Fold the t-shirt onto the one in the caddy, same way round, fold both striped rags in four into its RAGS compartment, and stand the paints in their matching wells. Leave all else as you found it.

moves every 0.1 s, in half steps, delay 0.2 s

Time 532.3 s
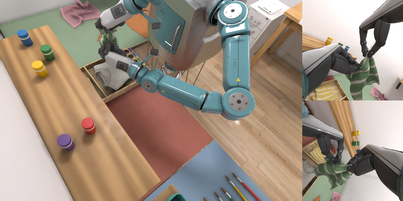C558 R476610392470582549415500448000t515538624i522551626m504552624e474562444 L476624387460516590589530534000t514462625i522451625m505448623e581615323

hold
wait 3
Lt503477490i497514494m500499500
Lt501503500i500487503m499481504
Lt500532501i500462502m499462503
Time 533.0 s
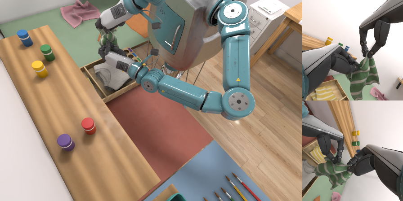C558 R476610392470582549415500448000t515538624i522551626m504552624e474562444 L476624387460516590589530534000t514462625i522451625m505448623e581615323

Lt501542500i498457501
Lt501537499i499464497
Lt500518498i497481497m500488499
Li498492498
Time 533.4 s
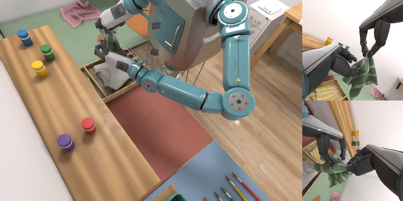C558 R476610392470582549415500448000t515538624i522551626m504552624e474562444 L476624387460516590589530534051t515485626i524422629m504416627e581616323

hold
hold
hold
hold
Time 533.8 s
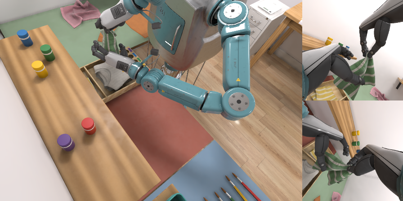C558 R476610392470582549415500448000t515538624i522551626m504552624e474562444 L476624387460516590589530534084t515503624i521404625m504404626e581616323

hold
hold
hold
hold
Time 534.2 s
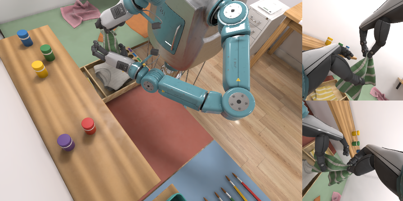C558 R476610392470582549415500448000t515538624i522551626m504552624e474562444 L476624387460516590589530534084t515503624i521403625m504404626e581616323

hold
hold
hold
hold
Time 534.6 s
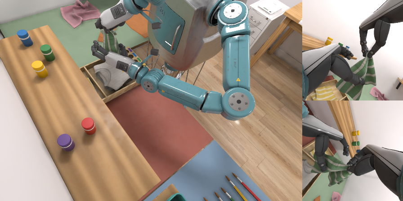C558 R476610392470582549415500448000t515538624i522551626m504552624e474562444 L476624387460516590589530534084t515503624i521403625m504404626e581616323

hold
hold
hold
hold
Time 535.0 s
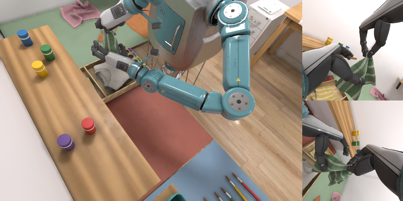C558 R476610392470582549415500448000t515538624i522551626m504552624e474562444 L476624387460516590589530534084t515503624i521403625m504404626e581616323

hold
hold
hold
hold
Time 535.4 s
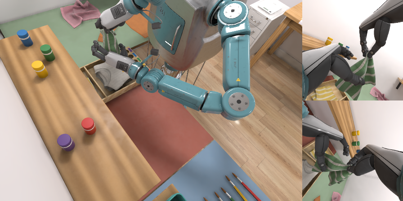C558 R476610392470582549415500448000t515538624i522551626m504552624e474562444 L476624387460516590589530534084t515503624i521403625m504404626e581616323

hold
hold
hold
hold
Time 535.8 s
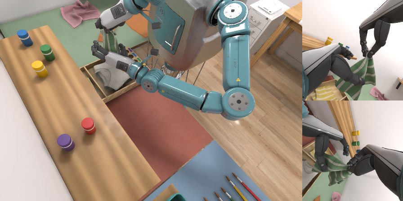C558 R476610392470582549415500448000t515538624i522551626m504552624e474562444 L476624387460516590589530534084t515503624i521403625m504404626e581616323

hold
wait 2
L502502504500498490500
L506504506500496480500
L510506508500496476500
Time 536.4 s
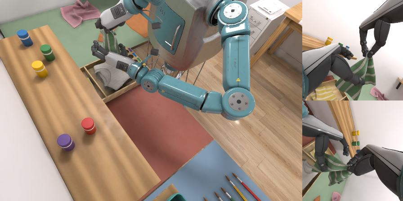C558 R476610392470582549415500448000t515538624i522551626m504552624e474562444 L476624387460516590589530534084t515503624i521403625m504404626e581616323

L510506508500496476500
L510506508500496476500
L508504506500496478500
L504502502500498486500
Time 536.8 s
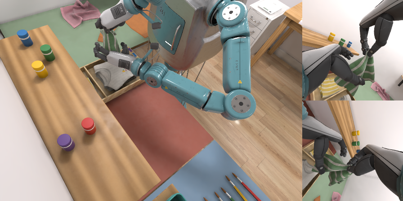C558 R476610392470582549415500448000t515538624i522551626m504552624e474562444 L477625388460523589592515537084t515503624i521403625m504404626e584620325

hold
L500500500
hold
Lt500497500i500504500m500502499
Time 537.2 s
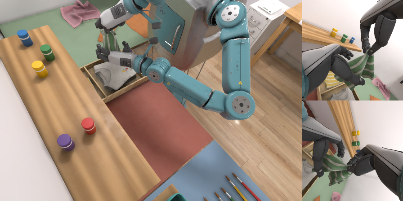C558 R476610392470582549415500448000t515538624i522551626m504552624e474562444 L479626389462527588592505539084t515503624i521403625m504404626e585622326

Lt500495500i500507500m500504499
Lt500495500m500505500
Lt500495500i500507500m500505500
Lt500495500i500507500m500505500
Lt500495500i500506500m500505500
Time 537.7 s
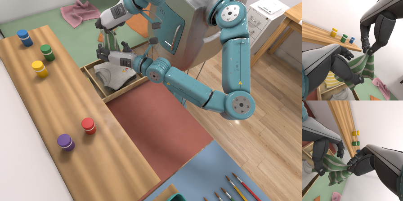C558 R476610392470582549415500448000t515538624i522551626m504552624e474562444 L479626389462527588592505539074t515498624i521410625m504408625e585622326

Lt500495500i500506500m500505500
Lt500496500i500506500m500505500
Lt500496500i500506500m500505500
Lt500496500i500505500m500505500
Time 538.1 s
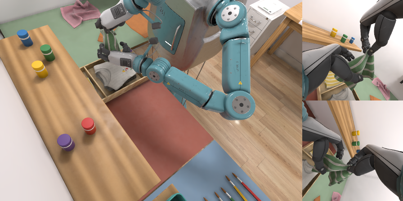C558 R476610392470582549415500448000t515538624i522551626m504552624e474562444 L479626389462527588592505539061t515492624i521418625m504414625e585622326

Lt500496500i500505500m500505500
Lt500496500i500504500m500505500
Lt500496500i500504500m500505500
Lt500496500i500504500m500505500
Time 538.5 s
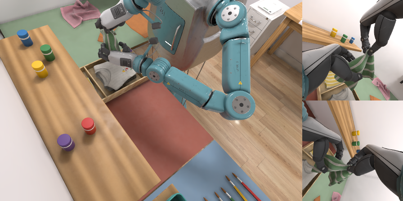C558 R476610392470582549415500448000t515538624i522551626m504552624e474562444 L479626389462527588592505539051t515488624i521425625m504421625e585622326

Lt500495500i500504500m500505500
Lt500495500i500504500m500505500
Lt500495500i500504500m500505500
Lt500495500i500504500m500505500
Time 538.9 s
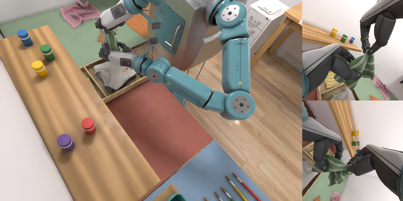C558 R476610392470582549415500448000t515538624i522551626m504552624e474562444 L479626389462527588592505539040t515483624i521429625m504427625e585622326

Lt500495500i500504500m500505500
Lt500495500i500504500m500505500
Lt500495500i500504500m500505500
Lt500495500i500504500m500505500
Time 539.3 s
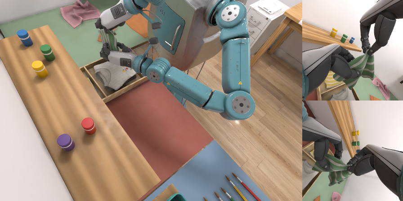C558 R476610392470582549415500448000t515538624i522551626m504552624e474562444 L479626389462527588592505539029t515477624i521434625m504433625e585622326

Lt500495500i500504500m500505500
Lt500495500i500504500m500505500
Lt500495500i500504500m500505500
Lt500495500i500504500m500505500
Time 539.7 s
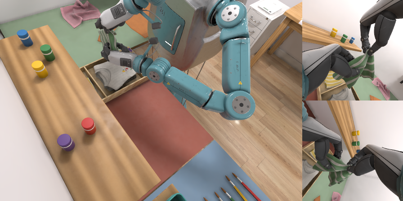C558 R476610392470582549415500448000t515538624i522551626m504552624e474562444 L479626389462527588592505539018t515472625i521439625m504439625e585622326

Lt500495500i500504500m500505500
Lt500495500i500505500m500505500
Lt500495500i500505500m500505500
Lt500495500i500505500m500505500
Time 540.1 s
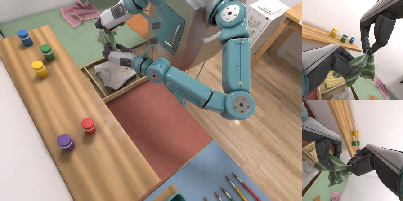C558 R476610392470582549415500448000t515538624i522551626m504552624e474562444 L479626389462527588592505539007t515466625i521444625m504445625e585622326

Lt500494500i500505500m500505500
Lt500493499i500506499m500506499
Lt500494499i500503499m500502499
Lt501482494i499511496m501507497
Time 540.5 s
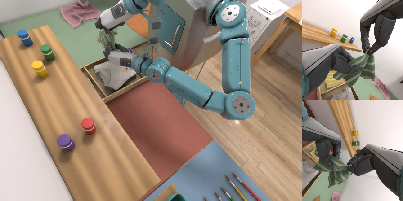C558 R476610392470582549415500448000t515538624i522551626m504553624e474562444 L479626389462527588592505539001t515464626i521447626m504449627e585622326

Lt502471489i498517493m501510495
Lt504464484i497521490m501513493
hold
hold
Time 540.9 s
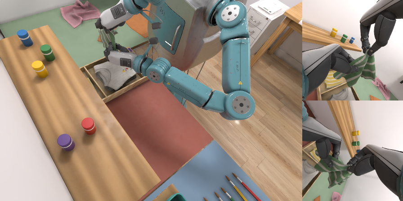C558 R476610392470582549415500448000t515538624i522551626m504553624e474562444 L479626389462527588592505539000t514464626i520449626m504450627e585622326

hold
hold
hold
hold
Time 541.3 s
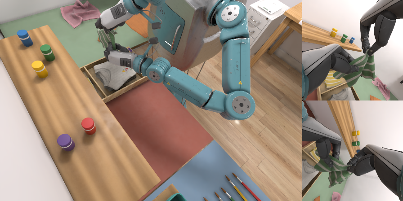C558 R476610392470582549415500448000t515538624i522551626m504553624e474562444 L479626389462527588592505539000t515464626i522449626m504450627e585622326

hold
hold
hold
hold
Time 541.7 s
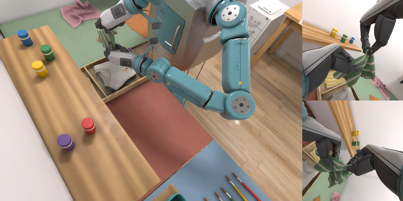C558 R476610392470582549415500448000t515538624i522551626m504553624e474562444 L479626389462527588592505539000t515464626i522449626m504450627e585622326

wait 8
R498498502496500500500 L500498500496500498500
R496498504492500496500e490490514 L500496498492500496500
R494498506486498494500e486480524 L500494496486500492500
R492498508482498492500e481478532 L498492496482500490500
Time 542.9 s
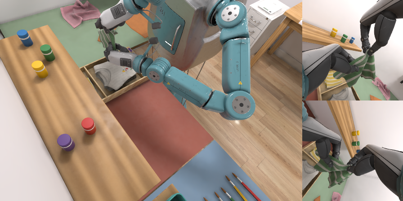C558 R476610392470582548415499448000t515538624i522551626m504553624e474562444 L479626389462528588592505539000t515464626i522449626m504450627e585622326

R492498510480500488500e475484537 L498490494480500490500
R492498510478500488500e475482541 L498490494478500490500
R492500508478498488500e477480542 L500490494476500488500
R492500508478498488500e475488543 L500488494476502488500
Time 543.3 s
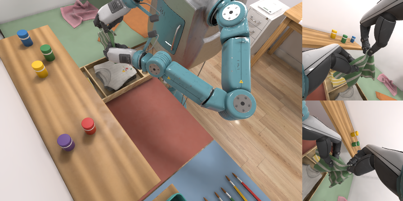C558 R474610394475589537415498448000t515538624i522551626m504553624e470558451 L478625388464541584592504538000t515464626i522449626m504450627e583618324

R492500508476500488500e471500543 L500488494476502488500e476468492
R492500506476500488500 L498490494476500488500e476470492
R494500506476500488500 L498488494476500490500
R496502506476498488500 L500488494476500490500
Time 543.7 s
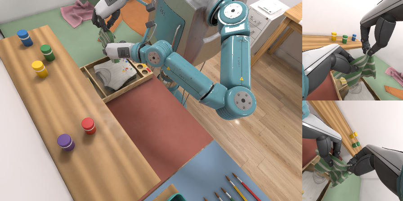C558 R473610395482596521415495447000t515538624i522551626m504553624e464556460 L479623386468558575593503537000t515464626i522449626m504450627e578612322

R496502504478498488500 L500490496476500488500
R496502502478496488500 L500490496476500488500
R496504502476496488500 L500488494476498490500
R496506504476496488500e471530541 L502488494476498492500
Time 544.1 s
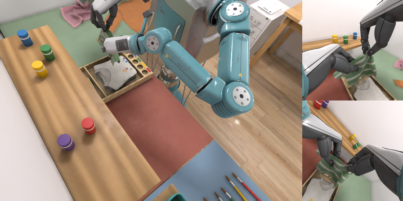C558 R472610395490599503415493448000t515538624i522551626m504553624e458559468 L479622385473573563593503536000t515464626i522449626m504450627e572607322

R496504504476496490500 L502488496476498490500
R496506502478496490500 L500488496476498490500
R496508502478496488500 L500488496476498490500
R496508502476496488500 L502488494476498490500
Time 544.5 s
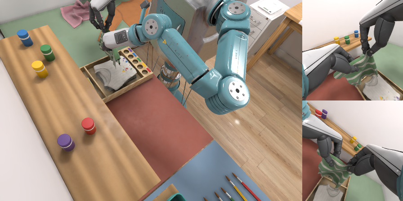C558 R472611395498599485416491446000t515538624i522551626m504553624e452564476 L479620383478585549593503537000t515464626i522449626m504450627e566602322

R496506502478498490500 L502490496476498492500
R498506502480498492500 L502490498480498492500
R498506500484498492500 L502492498484500494500
R498506500490498494500 L502494498488500496500
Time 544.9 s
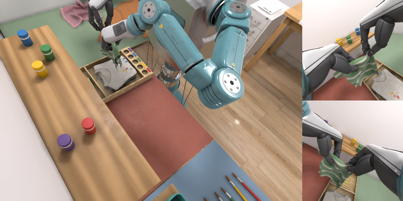C558 R471612395506595469417488446000t515538624i522551626m504553624e448571484 L479618381483593532592503538000t515464626i522449626m504450627e559596324

hold
R500500500498500500500
hold
hold
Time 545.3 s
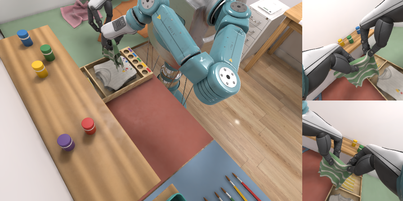C558 R471613395510592462417487446000t515538624i522551626m504553624e447574488 L480616381486596524592504538000t515464626i522449626m504450627e556593325

hold
hold
hold
hold
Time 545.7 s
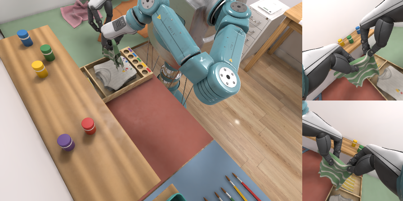C558 R471613394510592461417486446000t515538624i522551626m504553624e447575488 L480616381486596524592504538000t515464626i522449626m504450627e556593325

hold
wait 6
Re496520498
Re492554490
Re492576484
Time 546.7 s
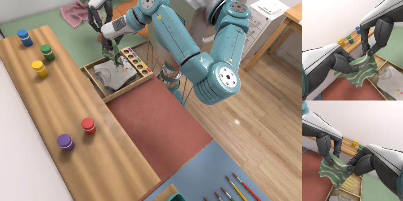C558 R471613394510592461417486446000t515538624i522551626m504553624e447575488 L480616381486596524592504538000t515464626i522449626m504450627e556593325

Re496582480
Re500580480
Re506578476
Re511578474
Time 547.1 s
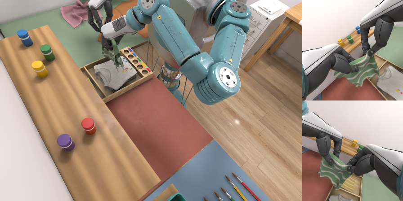C558 R471613395510592461417486446000t515538624i522551626m504553624e445588485 L480617381486596524592504538000t515464626i522449626m504450627e556593325

Re517580470
Re523578468
Re529574465
Re535570463
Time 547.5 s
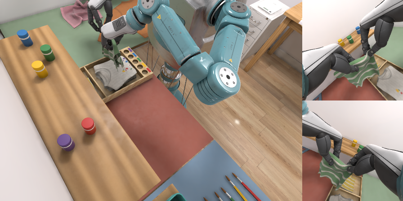C558 R471613395510592461417486446000t515538624i522551626m504553624e447605480 L480616381486596524592504538000t515464626i522449626m504450627e556593325

Re539568461
Re545564459
R498502500e541554469 L498502500
R494512504498500504500e520532500 L494512504498498502500
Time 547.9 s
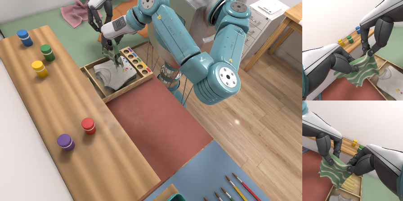C558 R471613395511592461417487446000t515538624i522551626m504553624e455620472 L480616381486596524592504538000t515464626i522449626m504450627e556593325

R490522510496498506500e499520530 L490524510496498506500
R484534514494498510500e493524550 L486536514494498508500
R480544516492498512500 L482544516494498512500
R478550518490498514500 L478552518494498514500
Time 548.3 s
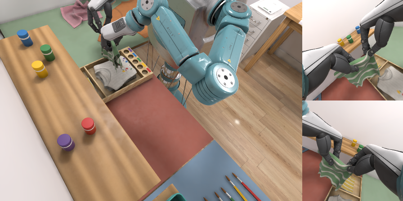C558 R470615395509591460418484446000t515538624i522551626m504553624e460629471 L479619381484596523592506539000t515464626i522449626m504450627e554594325

R476554520490496514500 L474558521492496516500e480536514
R472556521490496514500 L472558521490496516500
R472556519490496514500 L472558519490498516500
R474558517490496516500 L474558517492496516500
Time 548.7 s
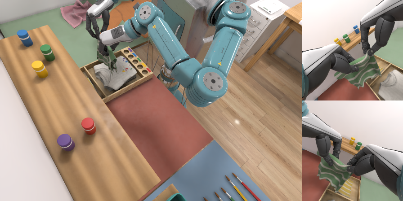C558 R465626399501589454421473445000t515538624i522550626m504553624e460637486 L474630385474595517590517540000t515464626i522449626m504450627e551601328

R472558517488496516500 L474558515490496516500
R470560517486498516500 L472560515488496518500
R470562515486498518500 L470562515488496520500e485548526
R468564511486496520500 L470564511488496522500e487546528
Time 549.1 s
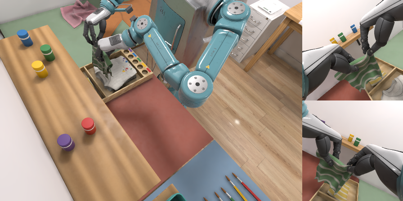C558 R459638402492585448426460446000t515538624i522550626m504553624e465643504 L468642388463592510586530541000t515464626i522449626m504450627e547611332

R468564509486496520500 L468562509486496522500
R466560509486496518500 L468558509486496520500
R466554505484496518500e535516529 L466552505488496520500
R462548501486496518500 L462544499488496518500
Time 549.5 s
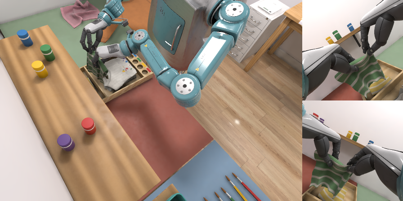C558 R452651405482578440434445449000t515538624i522550626m504553624e473647517 L460655391449586501579546540000t515464626i522449626m504450626e544622338

R460542495488496514500 L458540493490496516500
R452536487490496512500 L452536487492498514500e484516524
R446532479492498510500 L448532479492498512500e480508522
R441528471492498510500 L443526471492496510500e480506524
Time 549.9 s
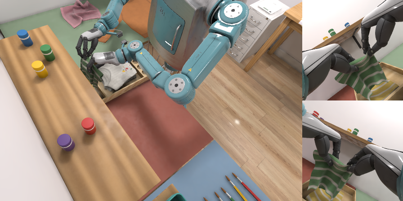C558 R443661405475569432444432453000t515538624i522550626m504553624e480651521 L452665390438578492571560537000t515464626i522449626m504450626e542630345

R441522467492498510500 L443522469494496508500e482506524
R443516467494498508500 L445514467496498508500e482500520
R445510465496498504500 L447508465496498506500
R445504461498498502500 L447504461
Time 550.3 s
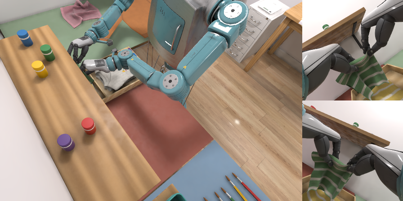C558 R431668399471562427450425456000t515538624i522550626m504552624e482655512 L440671385433573486565567535000t515464626i522449626m504450626e538632350

R445502459 L447504459
R447502459500500502500 L447502459500498502500
R447504459498498502500 L447502457e472488523
R443504459 L445502457e469486529
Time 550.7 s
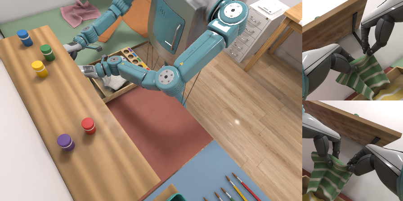C558 R419669391471560426453424456000t515538624i522550626m504552624e479655500 L428673377431571484563569535000t515464626i522449626m504450626e534631354

R441506457 L445504457500498500500e469490537
R443508459500498500500 L447508459500496500500e465494551
R451514465502498500500 L453512465e465498559
R470524479504500498500 L472524479500498498500
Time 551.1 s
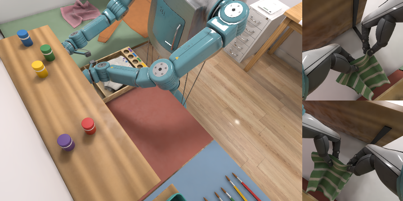C558 R407670382472559425454423457000t515538624i522550626m504552624e475650484 L416673367431570483562570536000t515464626i522449626m504450626e528629361

R486534490504500496500 L488534492502498496500
R496538498504500496500 L496536498504500496500
R498532500 L500530500
R498518500 L502518500
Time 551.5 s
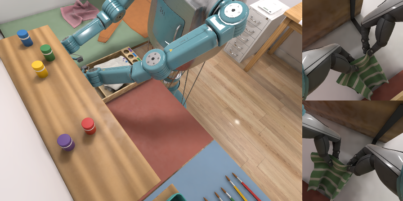C558 R400675376473561425453424455000t515538624i522550626m504552624e472643470 L409678362432571483563569537000t515464626i522449626m504450626e522629373

hold
hold
R500500500
hold
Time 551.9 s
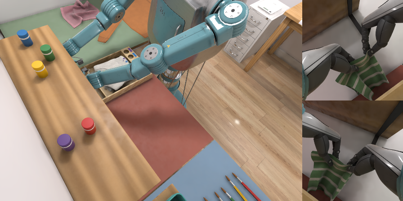C558 R400679376474562426453425454000t515538624i522550626m504552624e471641467 L409682362433572484563568538000t515464626i522449626m504450626e521630379

hold
hold
hold
hold
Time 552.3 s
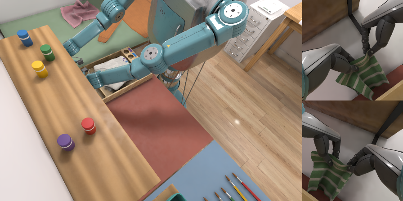C558 R400679376474562426453425454000t515538624i522550626m504552624e471641467 L409682362433572484563568538000t515464626i522449626m504450626e521630379

hold
hold
hold
hold
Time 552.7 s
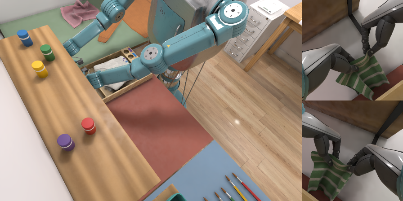C558 R400679376474562426453425454000t515538624i522550626m504552624e471641467 L409682362433572484563568538000t515464626i522449626m504450626e521630379

hold
R504504504502500498500 L504506502500500498500
R510508506504500496500 L508512506502500496500
R516514512506500494500 L514514512504500494500
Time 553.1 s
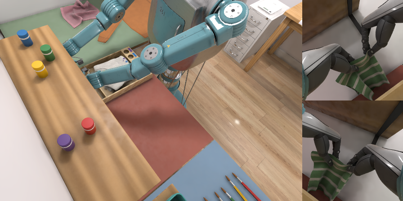C558 R400679376474562426453425454000t515538624i522550626m504552624e471641467 L410682362433572484563567538000t515464626i522449626m504450626e521630379

R520514516506500494500 L520516518504500494500
R526514519504502494500 L528516519504500494500
R530510523504502494500 L532512523504502496500
R535510525 L535508525504502496500
